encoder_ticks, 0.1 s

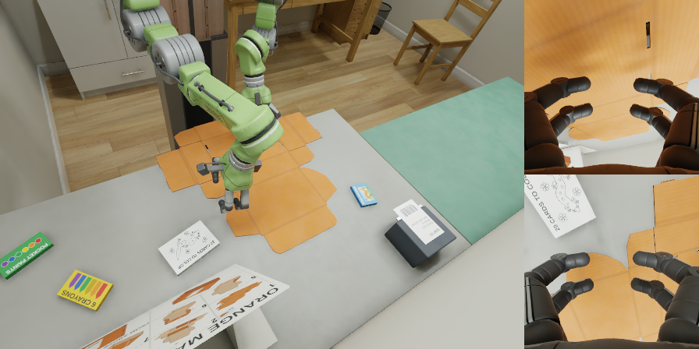R joints -8 18 61 22 110 149 -46, 559 -166 947, -19 -16 -97, -97 19 16, 47, tips 18 -31 131, 18 31 130, -18 31 130, -18 -31 131. L joints -39 -34 34 118 121 128 59, 351 55 898, 36 0 -93, 32 94 13, 46, tips 18 31 130, 18 -31 131, -18 -31 131, -18 31 131. Torso joints 737. Base. Camera 928 -345 1554, -49 38 -78, 49 86 11
1959,2252,2748,2297,3303,3747,1526,47,18,-31,131,18,31,130,-18,31,130,-18,-31,131,1604,1664,2440,3396,3421,3501,2715,46,18,31,130,18,-31,131,-18,-31,131,-18,31,131,737,0,0,2048

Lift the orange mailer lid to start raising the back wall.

1977,2456,2526,2311,3418,3702,1604,47,18,-31,131,18,31,130,-18,31,130,-18,-31,131,1442,1696,2344,3414,3383,3442,3070,46,18,31,131,18,-31,131,-18,-31,131,-18,31,130,737,0,0,2048
